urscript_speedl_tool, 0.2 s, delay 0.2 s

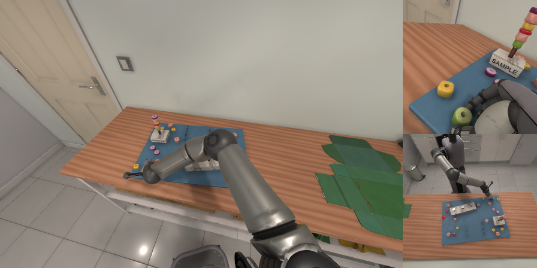R -284 609 334, -50 87 -2, -5 0 100, 12, tips 13 22 104, 13 57 105, 5 37 62, -8 34 56. Base. Camera 634, 0 72 70, 100 0 0

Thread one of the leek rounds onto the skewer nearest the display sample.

speedl(in_tool([0.029, 0.008, -0.127, -0.06, 0.00, 0.12]), a=5)
rq_move(255)
set_thumb([0.003, 0.039, -0.014])
set_index([0.007, -0.041, -0.013])
set_middle([0.000, 0.000, -0.010])
set_ring([0.000, 0.000, -0.010])
set_base([0.000, 0.000, 0.00])
